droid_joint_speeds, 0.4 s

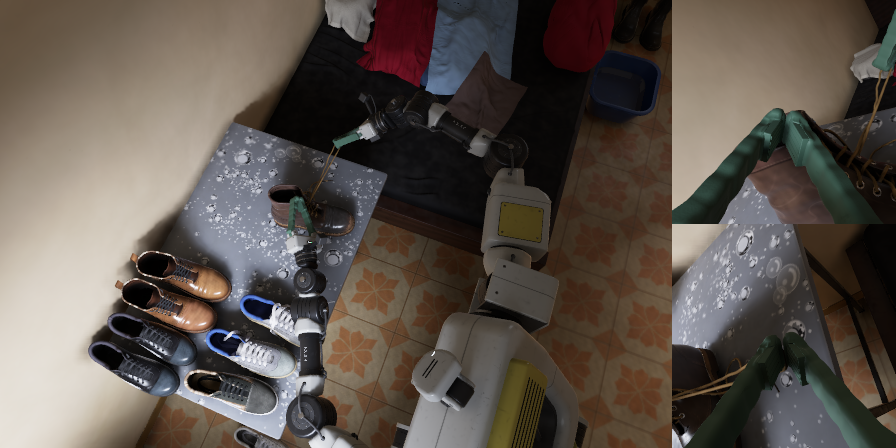R joints 131 81 -92 72 -41 26 111, 724 -665 102, 72 33 -61, -7 -85 -53, 1. L joints 110 -16 -84 56 9 -11 -159, 741 -381 190, 53 -85 4, -58 -40 -71, 0. Torso joints 210. Camera 352 135 1540, 17 -34 -93, -93 -38 -4

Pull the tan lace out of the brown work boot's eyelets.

[0.03, -0.12, -0.04, -0.08, -0.11, 0.06, -0.32, 1.00, 0.00, 0.00, 0.00, 0.00, 0.00, 0.00, 0.00, 1.00, 0.000]
